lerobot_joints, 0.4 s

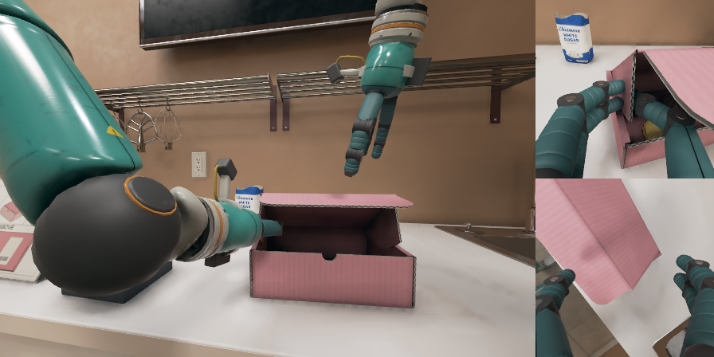R joints 143 51 -122 95 -56 53 -99, 529 -84 1132, 33 13 -93, 86 -45 24, 118, tips 0 -68 145, 12 67 147, -12 67 147. L joints 111 46 -123 129 -2 -83 -136, 529 84 1014, 95 -19 -23, -19 -98 1, 0, tips 0 9 144, 12 -6 145, -12 -8 146. Torso joints 479. Base. Head 9 2. Camera 197 15 1104, 99 16 -3, 16 -99 0
{"right_j1.pos": 142.5, "right_j2.pos": 51.1, "right_j3.pos": -121.7, "right_j4.pos": 95.0, "right_j5.pos": -56.2, "right_j6.pos": 52.8, "right_j7.pos": -99.2, "right_grip.pos": 93, "right_thumb_x.pos": 0.0, "right_thumb_y.pos": -68.0, "right_thumb_z.pos": 145.5, "right_index_x.pos": 11.5, "right_index_y.pos": 66.7, "right_index_z.pos": 146.9, "right_middle_x.pos": -11.5, "right_middle_y.pos": 67.1, "right_middle_z.pos": 146.7, "left_j1.pos": 111.4, "left_j2.pos": 46.4, "left_j3.pos": -123.2, "left_j4.pos": 129.0, "left_j5.pos": -1.7, "left_j6.pos": -82.6, "left_j7.pos": -135.5, "left_grip.pos": 0, "left_thumb_x.pos": 0.0, "left_thumb_y.pos": 9.4, "left_thumb_z.pos": 144.4, "left_index_x.pos": 11.5, "left_index_y.pos": -6.3, "left_index_z.pos": 144.7, "left_middle_x.pos": -11.5, "left_middle_y.pos": -7.7, "left_middle_z.pos": 145.5, "t1.pos": 479.3, "forward.pos": 0.0, "left.pos": 0.0, "turn_left.pos": 0.0, "pan.pos": 9.3, "tilt.pos": 1.6}

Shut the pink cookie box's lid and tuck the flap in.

{"right_j1.pos": 139.0, "right_j2.pos": 38.3, "right_j3.pos": -119.0, "right_j4.pos": 87.8, "right_j5.pos": -55.2, "right_j6.pos": 50.8, "right_j7.pos": -93.3, "right_grip.pos": 94, "right_thumb_x.pos": 0.0, "right_thumb_y.pos": -68.4, "right_thumb_z.pos": 145.9, "right_index_x.pos": 11.5, "right_index_y.pos": 67.0, "right_index_z.pos": 146.8, "right_middle_x.pos": -11.5, "right_middle_y.pos": 66.5, "right_middle_z.pos": 146.4, "left_j1.pos": 110.3, "left_j2.pos": 45.6, "left_j3.pos": -123.5, "left_j4.pos": 128.0, "left_j5.pos": -1.8, "left_j6.pos": -82.0, "left_j7.pos": -135.2, "left_grip.pos": 0, "left_thumb_x.pos": 0.0, "left_thumb_y.pos": 0.9, "left_thumb_z.pos": 140.5, "left_index_x.pos": 11.5, "left_index_y.pos": 8.2, "left_index_z.pos": 137.8, "left_middle_x.pos": -11.5, "left_middle_y.pos": -7.0, "left_middle_z.pos": 145.6, "t1.pos": 482.8, "forward.pos": -0.1, "left.pos": -0.1, "turn_left.pos": 0.0, "pan.pos": 9.2, "tilt.pos": 1.6}
